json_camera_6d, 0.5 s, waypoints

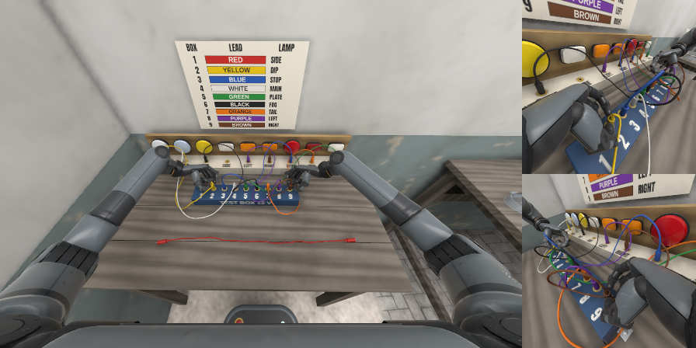R 120 52 711, -58 78 24, -49 -56 66, 5, tips 17 30 108, 25 61 109, 6 44 75, -13 40 67. L -197 49 717, 57 79 23, -50 56 -66, 4, tips 18 -31 107, 25 -60 109, 6 -44 75, -13 -41 67. Base. Head 0 49. Camera 631, 0 -66 -75
{"right": {"position": [0.120, 0.052, 0.711], "rotation": [-0.652, -0.267, -0.710, -0.492, -0.564, 0.663], "gripper": 0.005, "thumb": [0.017, 0.030, 0.108], "index": [0.025, 0.061, 0.109], "middle": [0.006, 0.044, 0.075], "ring": [-0.013, 0.040, 0.067]}, "left": {"position": [-0.197, 0.049, 0.717], "rotation": [0.651, -0.261, -0.713, -0.500, 0.560, -0.661], "gripper": 0.004, "thumb": [0.018, -0.031, 0.107], "index": [0.025, -0.060, 0.109], "middle": [0.006, -0.044, 0.075], "ring": [-0.013, -0.041, 0.067]}, "base": [0.000, 0.000, 0.000], "head": [0.000, 0.850]}

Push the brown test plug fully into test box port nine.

{"right": {"position": [0.120, 0.054, 0.715], "rotation": [-0.652, -0.267, -0.710, -0.491, -0.565, 0.663], "gripper": 0.000, "thumb": [0.018, 0.035, 0.106], "index": [0.025, 0.053, 0.107], "middle": [0.006, 0.044, 0.074], "ring": [-0.013, 0.040, 0.066]}, "left": {"position": [-0.197, 0.052, 0.720], "rotation": [0.651, -0.261, -0.713, -0.500, 0.560, -0.661], "gripper": 0.000, "thumb": [0.019, -0.039, 0.105], "index": [0.025, -0.050, 0.105], "middle": [0.006, -0.044, 0.073], "ring": [-0.013, -0.041, 0.066]}, "base": [0.000, 0.000, 0.000], "head": [0.002, 0.850]}
